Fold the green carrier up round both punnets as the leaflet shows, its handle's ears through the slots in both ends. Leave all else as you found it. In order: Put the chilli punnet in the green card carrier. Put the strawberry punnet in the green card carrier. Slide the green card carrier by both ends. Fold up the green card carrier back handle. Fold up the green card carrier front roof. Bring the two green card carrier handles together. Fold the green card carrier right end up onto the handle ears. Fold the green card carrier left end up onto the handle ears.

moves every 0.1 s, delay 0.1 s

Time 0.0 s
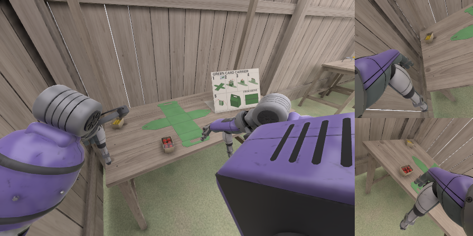C536 R536588333500600500432500573096t515488623i521606624m504606625r487607622e602576274 L440575318500600500568500427096t515512623i521394624m504394625r487393622e427570246 E457536

hold
E510505
E534517
E568534
E599549
E618559
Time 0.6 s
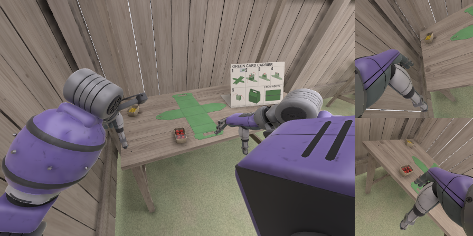C539 R548586329500600500441500580096t515488623i521606624m504606625r487607622e606574262 L451574326500600500559500419096t515512623i521394624m504394625r487393622e430569256 E464539

E619560
E602551
E570535
hold
hold
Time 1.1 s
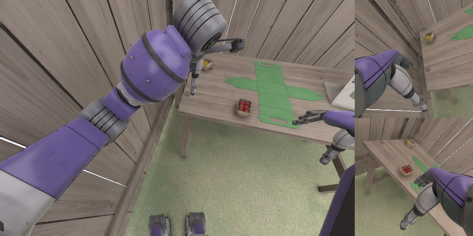C555 R594581292500600500494500600096t515488623i521606624m504606625r487607622e607569204 L511569341500600500506500400096t515512623i521394624m504394625r487393622e455564294 E497555

hold
hold
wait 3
B502498497
B508494488
B515488476
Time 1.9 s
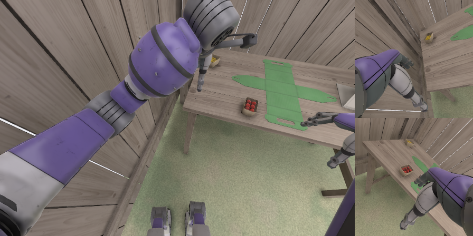C557 R597581287500600500499500600096t515488623i521606624m504606625r487607622e605569199 L517568341500600500501500400096t515512623i521394624m504394625r487393622e458563297 E500557

B522481465
B528475455
B534470446
B538466439
B539464436
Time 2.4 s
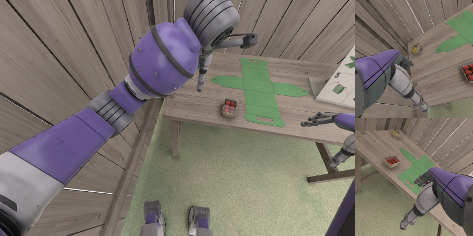C557 R597581287500600500499500600096t515488623i521606624m504606625r487607622e607569198 L517568341500600500501500400096t515512623i521394624m504394625r487393622e462563300 E500557

B540463434
B541463432
B539464435
B536467440
B533470445
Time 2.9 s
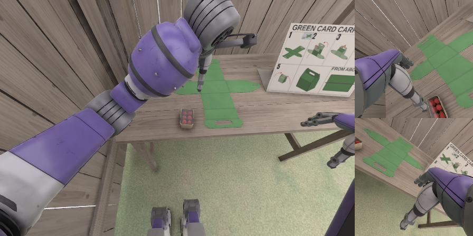C557 R597581287500600500499500600096t515488623i521606624m504606625r487607622e605569198 L517569341500600500501500400096t515512623i521394624m504394625r487393622e458563296 E500557

B529475453
B523480463
B516486474
B509492485
hold
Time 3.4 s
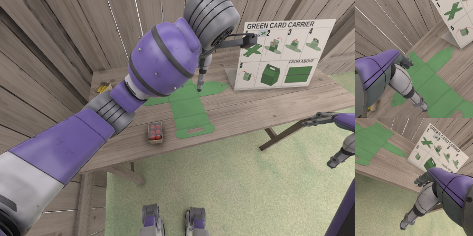C557 R597581287500600500499500600096t515488623i521606624m504606625r487607622e605569198 L517569341500600500501500400096t515512623i521394624m504394625r487393622e458563296 E500557

hold
hold
hold
hold
hold
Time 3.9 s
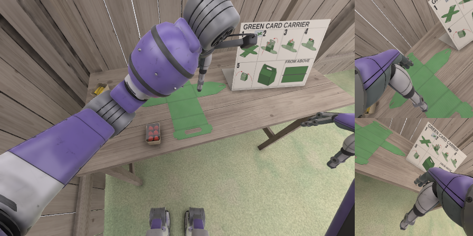C557 R597581287500600500499500600096t515488623i521606624m504606625r487607622e605569199 L517568341500600500501500400096t515512623i521394624m504394625r487393622e458563297 E500557

hold
R485505515500499503500 L481505505500501500500e475497503
R470510531500499505500 L462510510500502500500e449492505
R463511538500499506500 L453513513500502500500e440489502
R463510537501499507500 L454513513500502500500e448495495
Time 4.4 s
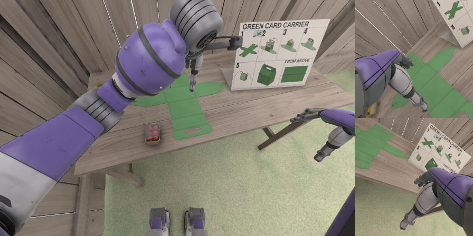C557 R590583293496600499498500600096t515488623i521606624m504606625r487607622e608568205 L509571343500600500499500400096t515512623i521394624m504394625r487393622e447562298 E500557

R463510536501499507500 L455512512500502500500e456501488
R463511536501498506500 L456512511499502500500e461505485
R460511534501498506500e506498544 L456512512500502499500e463504483
R458511531501499506500e496509544 L455513512500502500500
R455509525501499504500e487519542 L455512512500502500500
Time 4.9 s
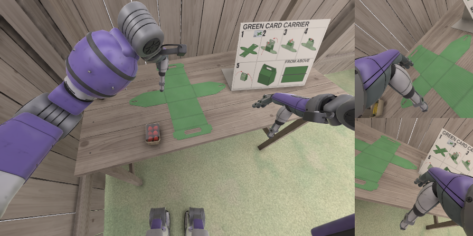C557 R572589311486599499496500600096t515488623i521606624m504606625r487607622e616564227 L487577348500600500496500400096t515512623i521394624m504394625r487393622e423562291 E500557

R451509520501499503500e477527541 L455512512500502500500
R450508515501499502500e470530538 L456512512500502500500e476504481
R447507511501498500500 L455513512500502500500
R446507506501498499500 L455513512500502500500
R447506501501499498500 L455512512500502500500
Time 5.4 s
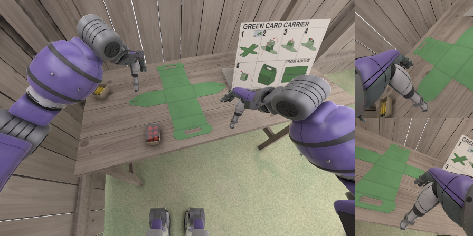C557 R543594322481598499493500600096t515488623i521606624m504606625r487607622e603577249 L460584355500600500491500400096t515512623i521394624m504394625r487393622e408563281 E500557

R447505496500499497500 L456513512500502500500
R446504494500499497500 L455512512500502500500
R447505492500499496500 L456512511500502500500
R449505490500499495500 L456512511501502500500
R449504489501499496500 L456512512501502500500
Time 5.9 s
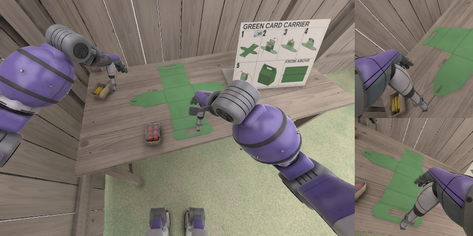C557 R514597320487599499492500600096t515488623i521606624m504606625r487607622e580588264 L435591362500600499487499401096t515512623i521394624m504394625r487393622e399561273 E500557

R448504488501498496500 L456512512500502500500
R447504488500498495500e452501515 L455512512500502500500
R449504489500499495500e453498513 L456512512500502500500
R447504489500499496500e451497510 L455513512500502501500
R452504490500499496500e456496506 L461512510501502501500
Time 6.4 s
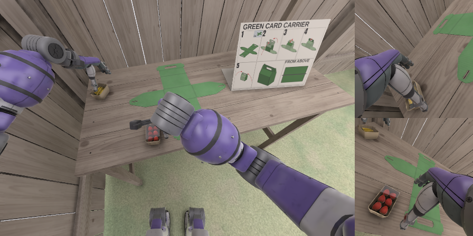C557 R486600313496600500489499599096t515488623i521606624m504606625r487607622e553590272 L411598368501600500483500401096t515512623i521394624m504394625r487393622e396558272 E500557

R470502493e472497503 L475506506
hold
L500500501
hold
R500501500
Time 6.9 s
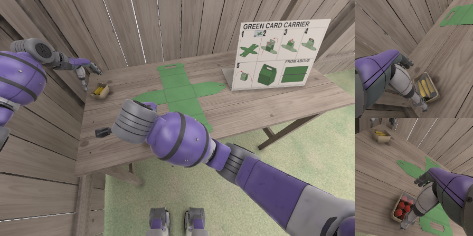C557 R473600310500600500489500599096t515488623i521606624m504606625r487607622e541589274 L400601371500600500481500402096t515512623i521394624m504394625r487393622e397557274 E500557

hold
hold
R501516499 L502515498499502500500
R501531499 L503530497499503500500
R501533499 L503533498
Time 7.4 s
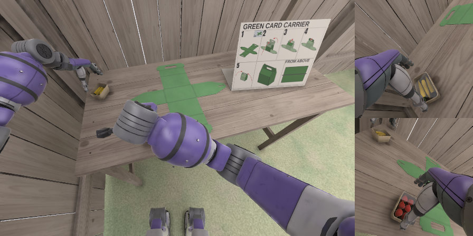C557 R473603310500600500488500599096t515488623i521606624m504606625r487607622e542590273 L400603371500600500480500402096t515512623i521394624m504394625r487393622e397558274 E500557

R501527500 L500526500
R500522499 L500521500
R500517499 L500517500
R500510500 L500510500
L500503500
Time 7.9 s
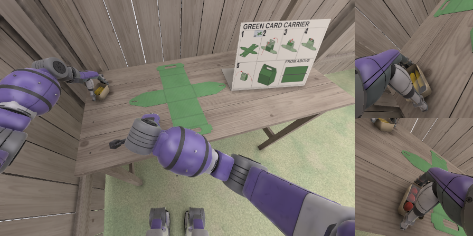C557 R473617310500600500488500599096t515488623i521606624m504606625r487607622e546593267 L400617370500600499479499402096t515512623i521394624m504394625r487393622e401562275 E500557

hold
R500500500t500502501i500498501m500497500r500497500 Lt500498501i500502501m500503500r500503500
Rt500508501i500492501m500492500r500492500 Lt500492501i500508501m500508500r500508500
Rt500511501i500489501m500488500r500488500 Lt500489501i500511501m500512500r500512500
Rt500512500i500487500m500488500r500488500 Lt500488500i500513500m500512500r500512500
Rt500511500i500490500m500489500r500489500 Lt500489500i500510500m500511500r500511500
